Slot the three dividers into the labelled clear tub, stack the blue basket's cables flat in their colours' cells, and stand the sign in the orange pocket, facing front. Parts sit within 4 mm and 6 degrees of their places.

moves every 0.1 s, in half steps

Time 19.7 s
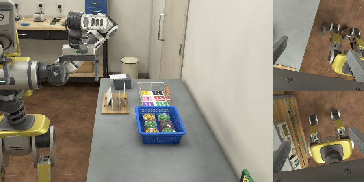C524 R380599474500600500401500485110e309557473 L454602496500600500401500485110e472565564

B485500501
B472500500
B460500499
R499498504 B451500499
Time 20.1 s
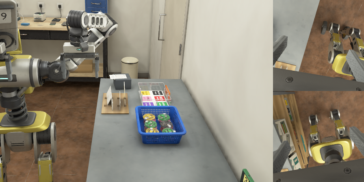C524 R378599485500600500401500485110e307557484 L452602507500600500401500485110e470565575

B444500500
B439500500
B437500500
B437500499
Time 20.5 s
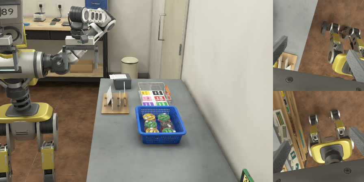C524 R374599511500600500401500485110e303557510 L448602533500600500401500485110e466565601

B440500499
B446500500
B454500500
B464500500
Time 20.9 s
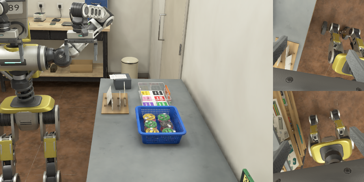C524 R371599535500600500401500485110e300557534 L444602557500600500401500485110e462565624

B475500500
B487500500
B497500504
B501500514
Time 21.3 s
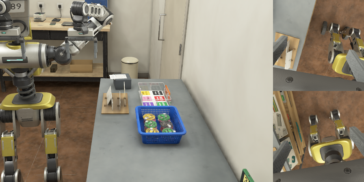C524 R370599542500600500401500485110e299557540 L443602564500600499401500485110e461565632

B501500527
B500500540
R502500504 B499500552
L502500501 B499500561
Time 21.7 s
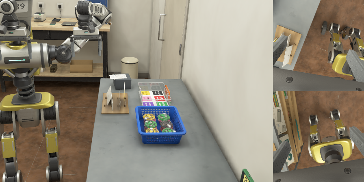C524 R378599544500600500404500473110e307557534 L448602574500600500404500473110e458565643

B500500568
L500500503 B500500573
B500500575
B500500574
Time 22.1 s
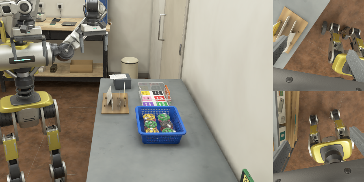C524 R391599551500600500412500453110e325557526 L454602596500600500412500453110e448565666

B500500570
B500500564
B500500555
B500500545
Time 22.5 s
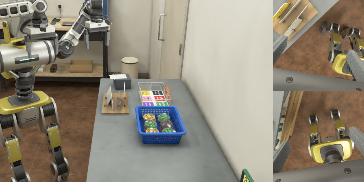C524 R402599559500600500423500437110e341557522 L454602616500600500423500437110e435565683

L500500497 B500500533
B500500520
hold
R498500499
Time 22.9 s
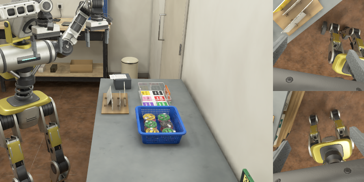C524 R405599563500600500427500432110e348557521 L454602622500600500427500432110e430565688

hold
hold
hold
L505520504500476500460
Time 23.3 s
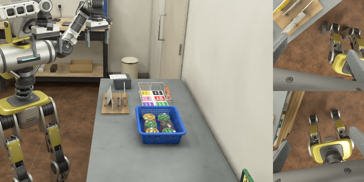C524 R405599562500600500427500432110e347557521 L454602622500600500427500432110e430565688

L511540506500452500460e498508509
L514548508500440500460e504514511
L516550509500436500460
L514552508500436500465
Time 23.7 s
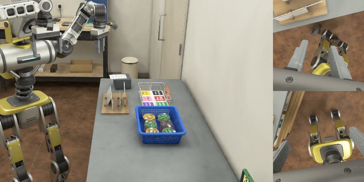C524 R405599562500600500427500432110e347557521 L457613624500600500467500406034e430567690

L514552508500436500500e501510508
L514552508500436500500e504510505
L516552509500436500500e505510506
L514550508500436500500e506510505
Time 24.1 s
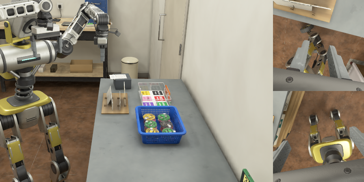C524 R405599562500600500427500432110e347557521 L460623625500600500509500400034e430569691

L515550506500436500500
L516552509501436498500
L516552509501436498500e507504500
L516554509500436500500e514508501
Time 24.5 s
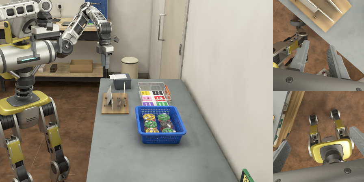C524 R405599562500600500427500432110e347557521 L464636627500600500559501419034e431569691

L518558509500436500500
L518560509500436500500
L517558507500436497500
L517558510500436497500
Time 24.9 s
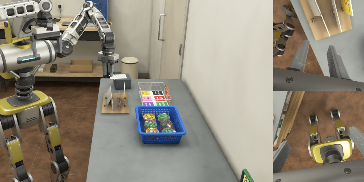C524 R405599562500600500427500432110e347557521 L468649629500600500590500457034e434567688

L517558510500436500500
L520558510500436500500e524490471
L518558509500438500500e528492469
L514554508501450498500
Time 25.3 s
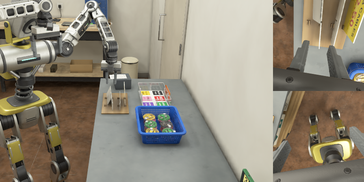C524 R405599562500600500427500432110e347557521 L471662631499600500600501502034e440565681

L508546506500464497500
L505526504498482499500
L502508501
L500500500500500500500
hold
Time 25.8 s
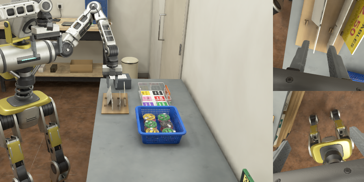C524 R405599562500600500427500432110e347557521 L472667632500600500599500514034e443566679

L500504500500500500486
L500524500
L499548502
L499564502
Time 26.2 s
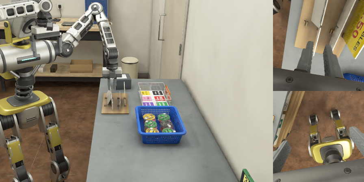C524 R405599562500600500427500432110e347557521 L472672632500600500599500514020e447568678

L499568502
L499560502
L500548500
L500540500
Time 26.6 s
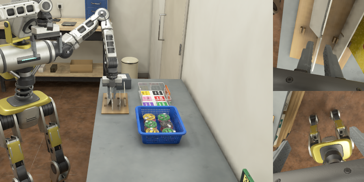C524 R405599562500600500427500432110e347557521 L472686632500600500599500514020e455575675

L500534500
L500520500e513512492
hold
L500500500
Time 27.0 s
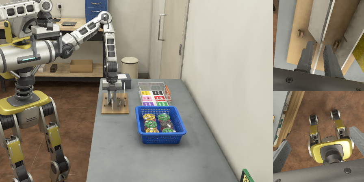C524 R405599562500600500427500432110e347556521 L472690632500600500599500514020e458578674

L500500500500500500480
hold
hold
hold
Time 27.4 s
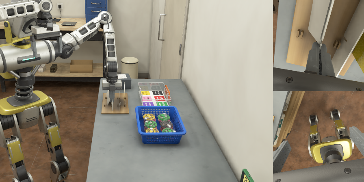C524 R405599562500600500427500432110e347556521 L472690632500600500599500514001e458578674

hold
hold
L500486500
L500472500
L498462499
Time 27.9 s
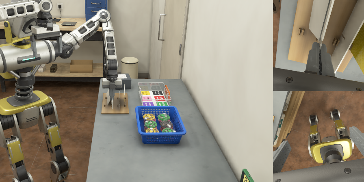C524 R405599562500600500427500432110e347556521 L472686632500600500599500514001e456576675

L494462498501502498500
L487472498
L480482497
L481490499
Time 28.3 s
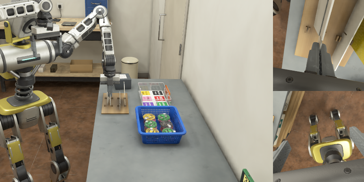C524 R405599562500600500427500432110e347556521 L469681632501600500599499513001e452571675

L484492498
L487494498
L491496498
hold
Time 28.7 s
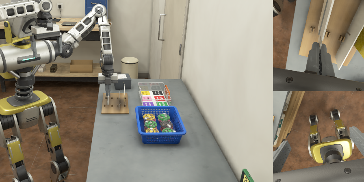C524 R405599562500600500427500432110e347556521 L466680632501600500599499513001e451569675

hold
L504500501
L512500501
L514500501
